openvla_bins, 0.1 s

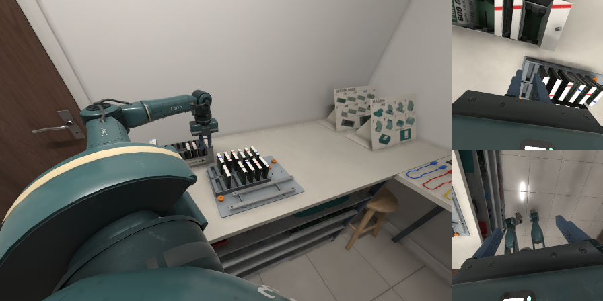R 370 164 156, 0 81 59, 59 48 -65, 110. L -92 -21 683, 0 81 59, 94 -19 27, 23. Base. Head 54 36. Camera 537, 0 -81 -59

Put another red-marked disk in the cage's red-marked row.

128 128 128 128 128 128 255 145 132 128 128 128 128 54 128 128 128 128 128
